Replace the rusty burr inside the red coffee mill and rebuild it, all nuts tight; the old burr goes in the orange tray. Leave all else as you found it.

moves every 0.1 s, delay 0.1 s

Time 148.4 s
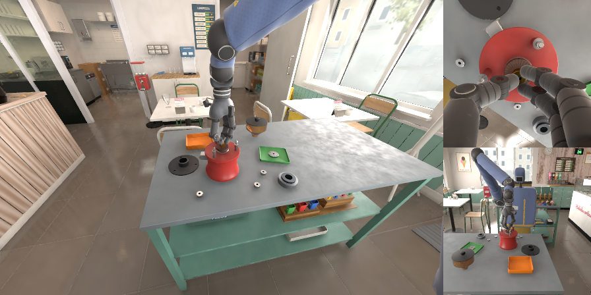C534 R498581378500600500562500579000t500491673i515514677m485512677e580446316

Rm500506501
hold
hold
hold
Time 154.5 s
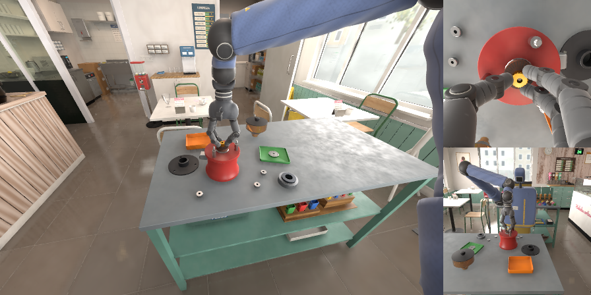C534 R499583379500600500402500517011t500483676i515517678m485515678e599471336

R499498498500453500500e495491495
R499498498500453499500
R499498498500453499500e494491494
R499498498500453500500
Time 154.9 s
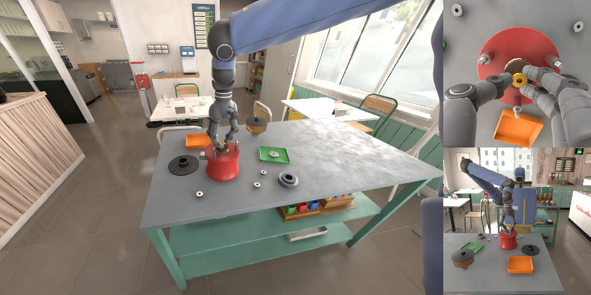C534 R499583379500600500415500448011t500483676i515517678m485515678e596467333

R499498498500453500500e495491493
R499498498500453500500
R499498498500453500500e493490493
R499498498500452500500
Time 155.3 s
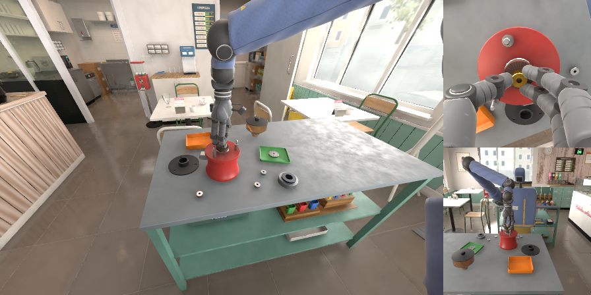C534 R499583379500600500470500405011t500482676i515517678m485515678e593462330

R499498497501453500500
R499498497500452500500e492490492
R499498498500451500500
R499498498500452500500t500514494i500489497e491489492
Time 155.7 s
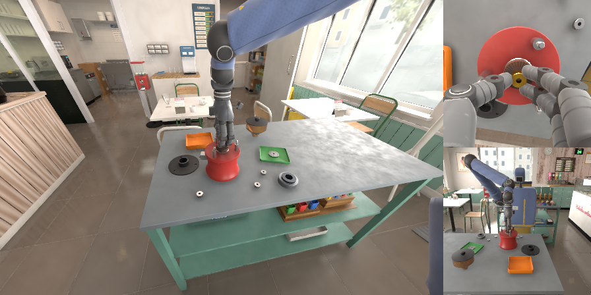C534 R498583379500600500534500406011t500482676i515516678m485515677e590457326

R499498498500450500500
R499498497500450500500
R500498497500451500500e490489490
R500498497501451500500
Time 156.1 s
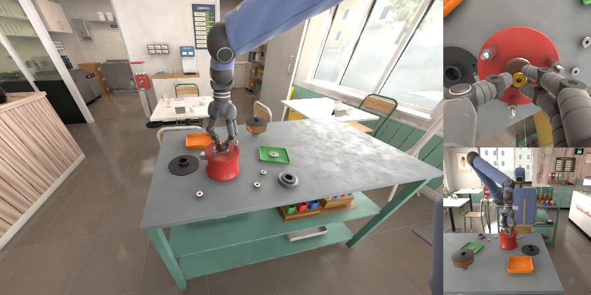C534 R498583379500600500589500455011t500482676i515516679m485514677e586453323

R499498497501451500500
R500499498500451500500e489491491
R500499498500451500500
R500498497500451500500e488490490
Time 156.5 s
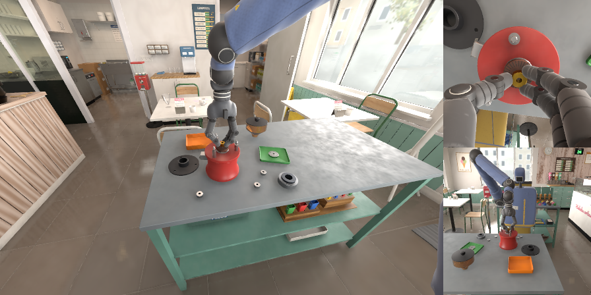C534 R498583379500600500592500538011t500482676i515517679m485514677e581447317

R500498498500452500500
R499498498500468500500
R499499498500488500500
hold
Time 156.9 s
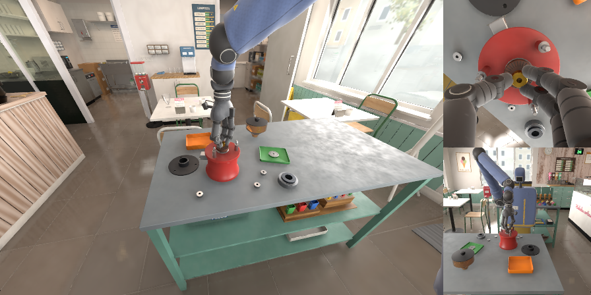C534 R499583378500600500551500586011t500483676i515517679m485515677e577443313

hold
R499495499
R499491499e507504503
R499487498t500512495i500490495m500493497e513508506
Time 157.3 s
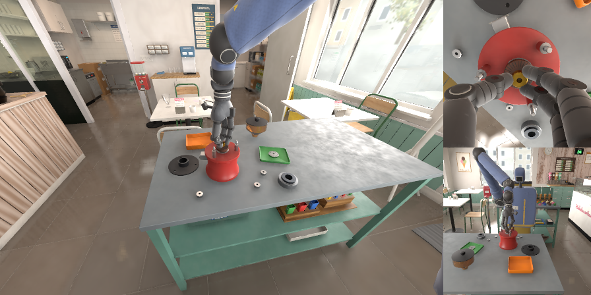C534 R499583378500600500549500587011t500482676i515517679m485515677e577443313

R500485499t500509496i500491496m500495498e515509508
R498481498500502499500e514509508
R494478496500506499500t500510496m500494498e514510509
R486482491500517500500t500512495i500489496m500492497e514518520
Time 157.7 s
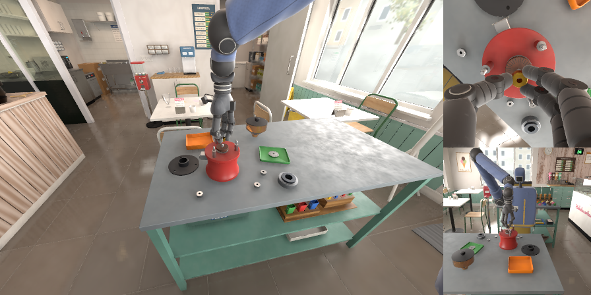C534 R499577378500600500550500587011t500483676i515517679m485515678e583446315

R477488486500529500500t500513495i500488496m500491497e510524528
R471495481500536500500t500514494i500488495e499523528
R467499478499539500500
R465500477499540500500
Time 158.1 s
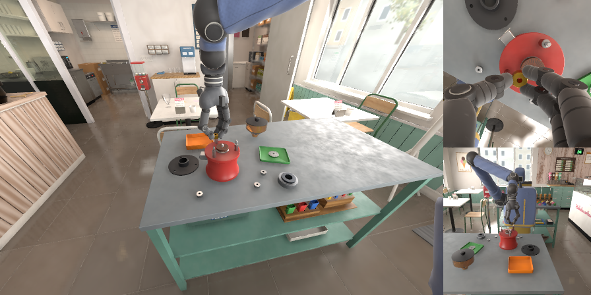C534 R491571374500600500575500567011t500483676i515517679m485515678e587454324

R465502477500539500500
R467505478500539500500e479509515
R473510482499540500500e482512517
R477515485500541500500e486517520
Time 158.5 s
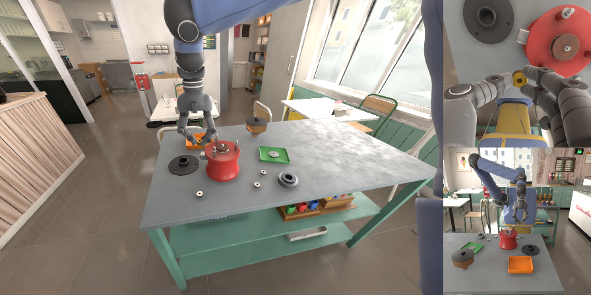C534 R477572364500600500599500512011t500483676i515517678m485515678e578458331

R482524488500542500500e489522523
R486531490500542501500e490525525
R488536491500542501500e491528527
R490539492500542500500e490531527
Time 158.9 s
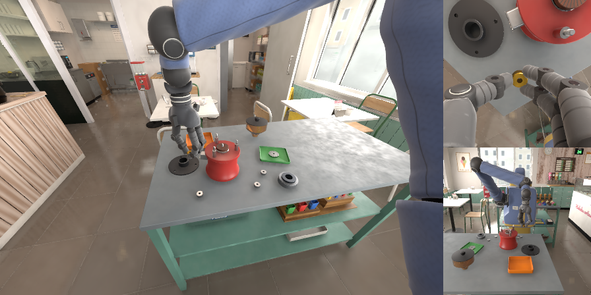C534 R467583358500600500583500444011t500483676i515517678m485515678e572466340

R491540494500542500500e490533526
R493540495500543501500e492534525
R495540495500543500500e493534524
R497537496500539500500e493531520
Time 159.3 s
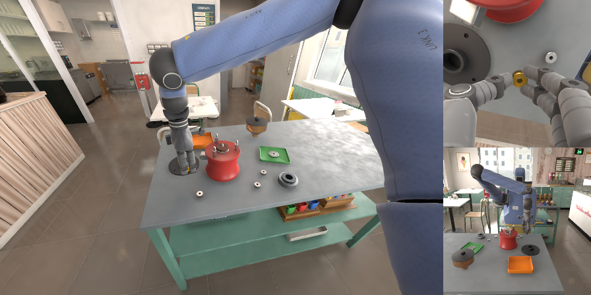C534 R463601356500600500532500405011t500483676i515517678m485515678e567480351

R498531498500532500500
R499521499500519500500
R500515499500508500500
R500510498t500510496i500490496m500493497
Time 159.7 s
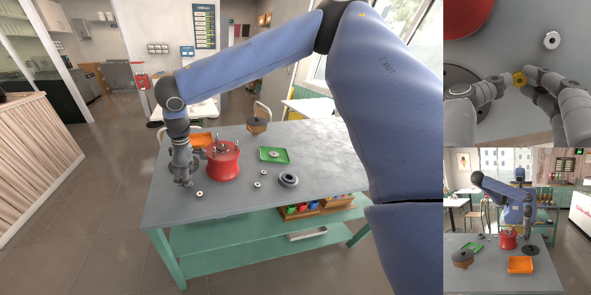C534 R462615355500600500485500401011t500483676i515517678m485515678e564491358

R499505499t500509497i500491497m500494498
R499502499
hold
Rt500511495i500490496m500493497
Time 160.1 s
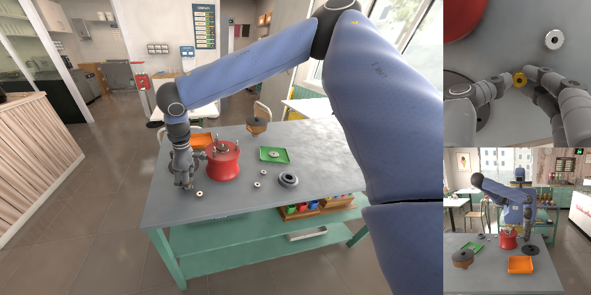C534 R463619355500600500483500401011t500482676i515517678m485515678e564493360

Rt500513495i500489496m500491497
Rt500509497i500492498m500494498
R499499499t500502500i500498500m500499500
Rt500498500i500501500m500502500
Rt500497500i500503500m500503500
Rt500496500i500504500m500504500
Rt500495500i500507500m500507500
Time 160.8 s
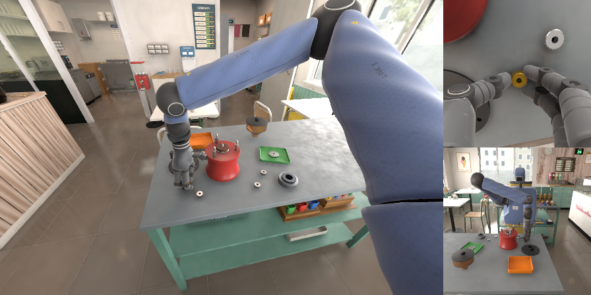C534 R462618355500600499484500401015t500480676i515518679m485517678e564493360

Rt500494500i500507500m500507500
Rt500494500i500506500m500505500
Rt500497500i500504499
hold
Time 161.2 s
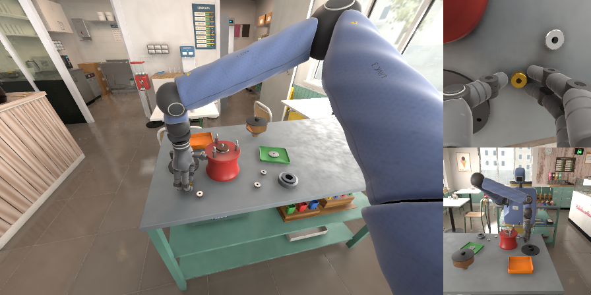C534 R463619355500600499484500401027t500474676i515524678m485524678e564493360

R499497499t500501500i500499500
R499492499t500506498i500495499m500496499
R500484499i500494499
R500471499t500499500i500502500m500503500
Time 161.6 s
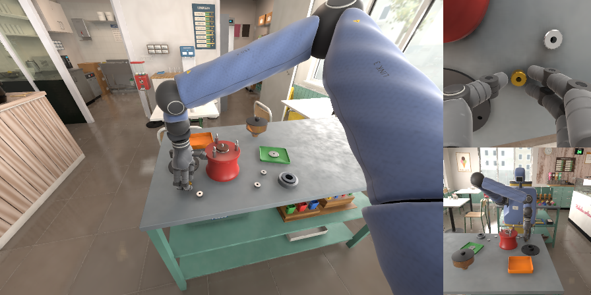C534 R463616355500600499484499401025t500476676i515524677m485523677e564492359

R499460499501499500500t500486501i500513501m500514501e508477486
R499453499501498500500t500480502i500519501m500520501e508472483
R500451500500497500500t500483501i500516501e508473482
R501450501499496500500e509474481
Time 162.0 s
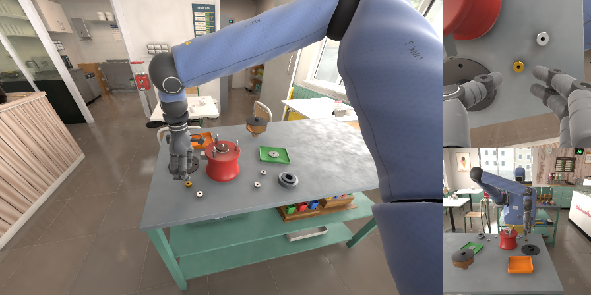C534 R463601355500600501485501401043t500466676i515532678m485532678e568483353

R504450502499496499500i500504500
R507455505500496499500e510472476
R512463508500496500500e511468471
R520473512500496500500e517477477
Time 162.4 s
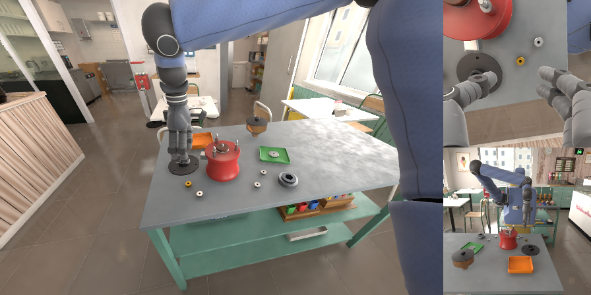C534 R466578357500600500492500400062t500457677i515541678m485541678e572470343

R528481518500495500500
R535491524500496499500
R540497526500496499500
R541499526501496499500e530503493
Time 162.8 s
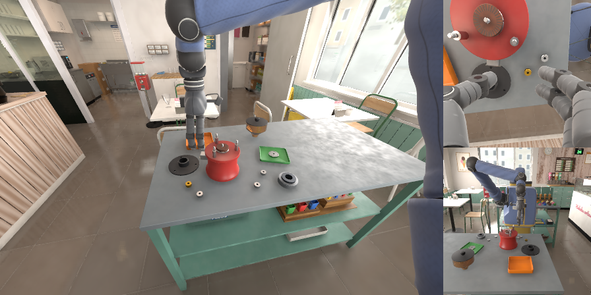C534 R479572366500600499499499400062t500457677i515542678m485541678e582464336

R538499524501496500500e527502493
R531499520501496499500e521503495
R524502516500496499500e515504498
R515504510500497499500
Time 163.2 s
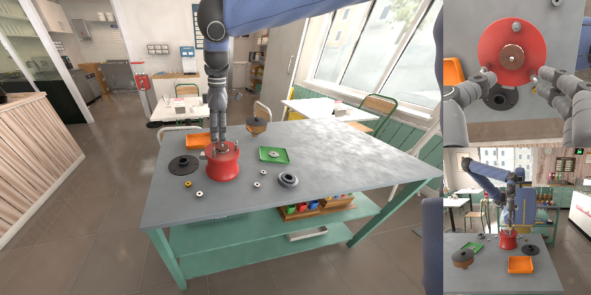C534 R495572377499600500505500400062t500457677i515542678m485541678e594465333

R508504504
R503502500
R500500499
hold
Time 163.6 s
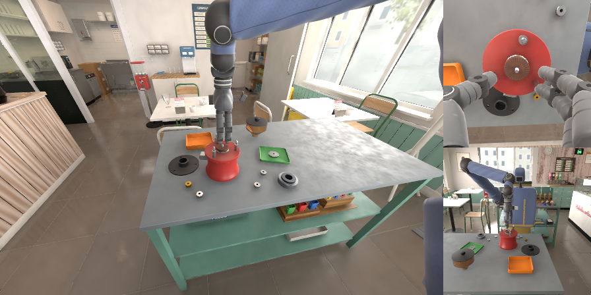C534 R499574379500600500507500400062t500457677i515541678m485541678e597466332

hold
R499504499
R499510500
R499518500
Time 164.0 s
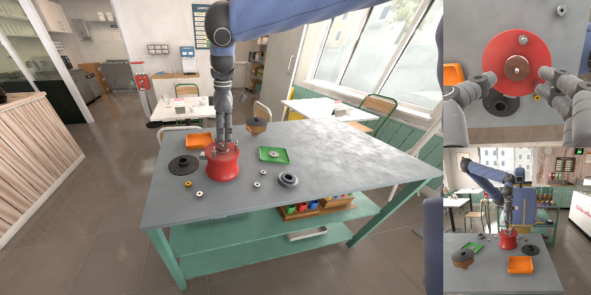C534 R499575379500600500507500400062t500457677i515542678m485541678e597467333

R498523499
R499522499
R499519499
R499513499e501507505
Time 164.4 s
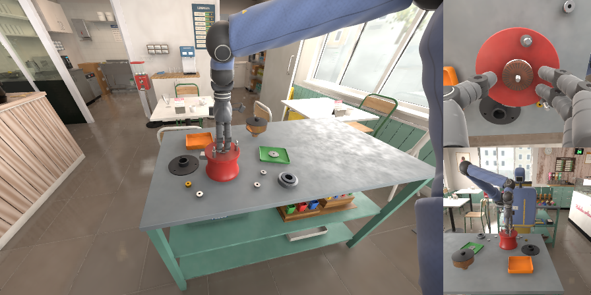C534 R499585379500600500507500400062t500457677i515541678m485541678e597472337

R499508498
R499502498
hold
Rt500504500i500496500m500496500
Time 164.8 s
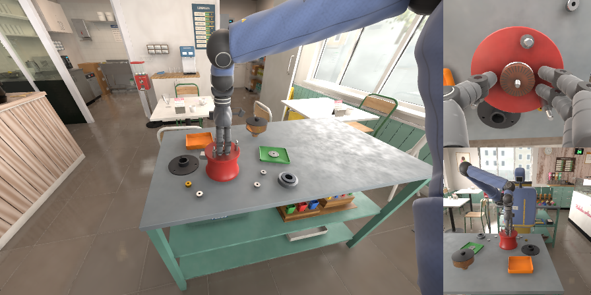C534 R499588379500600500507500400062t500457677i515541678m485541678e597473339

Rt500512500i500488500m500488500
Rt500512500
Rt500512500i500488500m500488500
Rt500505498i500498499m500498499
Rt500518494i500489496m500488496
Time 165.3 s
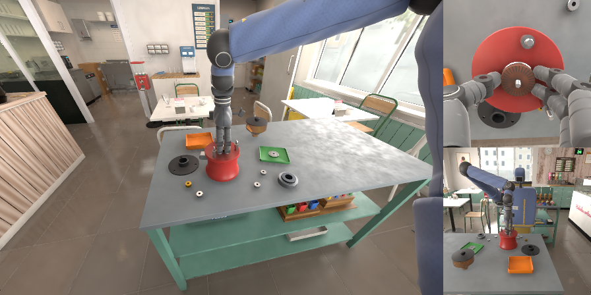C534 R499588379500600500507500400046t500465678i515533679m485533679e597473339

Rt500530488i500479493m500479493
Rt500533487i500477492m500476492
Rt500534487i500474492m500474492
hold
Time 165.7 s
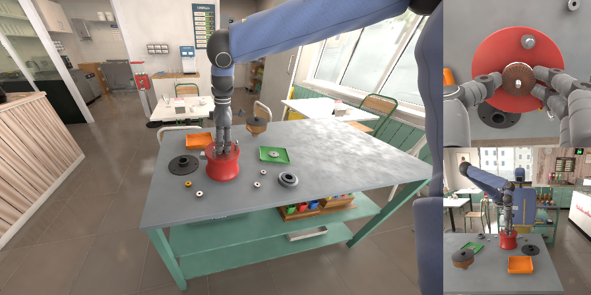C534 R499588379500600500507500400043t500467676i515532677m485532678e597473338

hold
Ri500475492
R499496499
R499493499
R499490498
R499487498
R499486498
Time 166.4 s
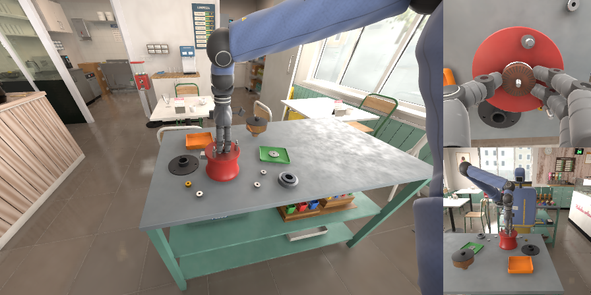C534 R499587379500600500507500400043t500467676i515532678m485532678e597473338

R499484499
R499484499
R499483498
R499482499
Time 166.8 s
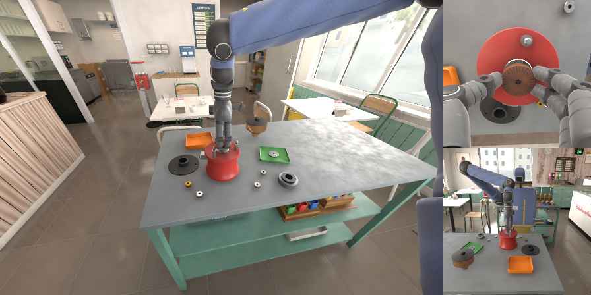C534 R499582379500600500507500400042t500467676i515532678m485532678e597471336

R499480500e499492494
R497477503500501500500e497491493
R492482510500505500500e490494498
R487489520500509500500e482499506
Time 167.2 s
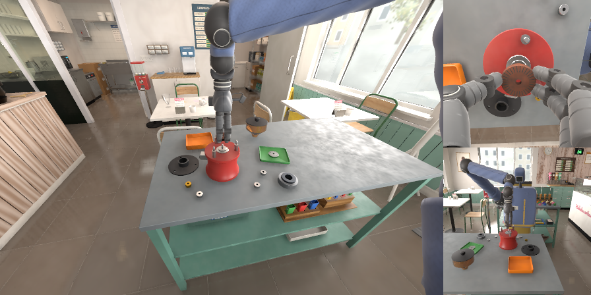C534 R498574380500600500506500400042t500467676i515532678m485532678e597467333

R481495532500513499500e473503514
R476498540500516499500e465507518
R473501543501517500500e461508518
R473503543501517500500e457502512
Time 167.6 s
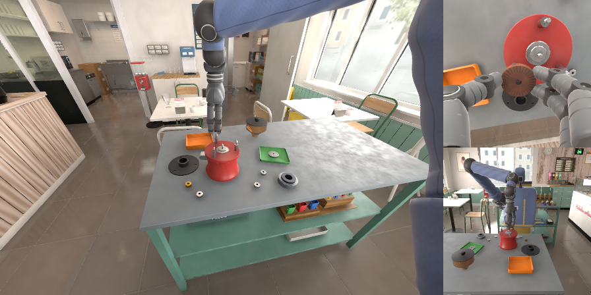C534 R491571394500600499488499401042t500467676i515532678m485532678e585467338

R475508541501517500500e457505513
R476516539502516500500e463517519
R478525537502517500500e468527524
R480531534501517500500e471531525
